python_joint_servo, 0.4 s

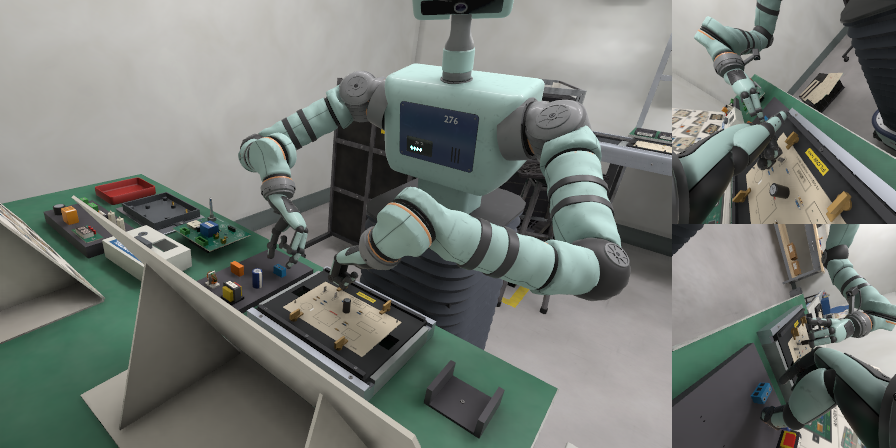R joints 51 47 -37 115 83 -74 -16, 512 -82 47, 45 0 -89, 0 100 0, 22, tips 13 15 105, 13 63 105, 5 37 62. L joints 60 42 -37 96 114 -94 -12, 508 85 45, 0 0 -100, 3 100 0, 0, tips 54 -81 67, 19 -43 63, 4 -43 66. Torso joints 176. Camera 972 413 448, -70 -56 -43, -65 76 7
right.servo_j([0.897, 0.818, -0.652, 2.010, 1.441, -1.298, -0.285])
right.gripper.move(0.022)
right.move_thumb(0.013, 0.015, 0.105)
right.move_index(0.013, 0.063, 0.105)
right.move_middle(0.005, 0.037, 0.062)
left.servo_j([1.043, 0.731, -0.641, 1.671, 1.992, -1.635, -0.213])
left.gripper.move(0.000)
left.move_thumb(0.054, -0.081, 0.067)
left.move_index(0.019, -0.043, 0.063)
left.move_middle(0.004, -0.043, 0.066)
torso.move(0.176)

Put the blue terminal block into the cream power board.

right.servo_j([0.894, 0.816, -0.653, 2.008, 1.437, -1.296, -0.289])
right.gripper.move(0.014)
right.move_thumb(0.013, 0.022, 0.104)
right.move_index(0.013, 0.056, 0.104)
right.move_middle(0.005, 0.037, 0.061)
left.servo_j([0.963, 0.792, -0.564, 1.791, 1.909, -1.573, -0.125])
left.move_middle(0.004, -0.044, 0.066)
